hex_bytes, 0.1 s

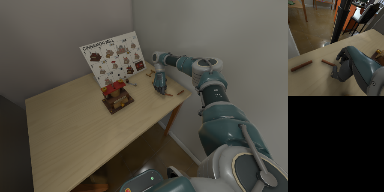R 140 529 471, 33 94 -10, -29 0 -96, 11, tips 17 28 106, 18 65 108, 6 44 74, -10 40 66, -22 39 60. Base. Camera 554, 0 77 64, 100 0 0

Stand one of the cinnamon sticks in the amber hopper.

7EB80182F800800800E2D800800800800800800800800800800800800800800800800800800
